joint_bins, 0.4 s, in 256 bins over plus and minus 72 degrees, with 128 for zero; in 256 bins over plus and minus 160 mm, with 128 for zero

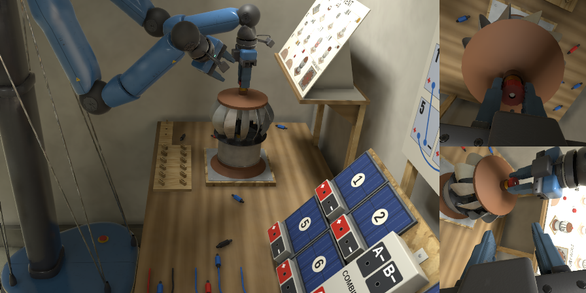R joints 13 14 120 46 -98 -122, 565 -160 449, 52 62 -59, 48 36 80, 52. L joints -21 48 59 0 -107 -150, 648 -1 344, 0 0 -100, -17 99 0, 30. Torso joints 804. Base. Camera 451 -1423 893, 8 87 -49, 100 -6 4

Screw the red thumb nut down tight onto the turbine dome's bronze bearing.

128 128 128 128 128 128 141 128 128 129 128 128 115 124 128 128 128 128
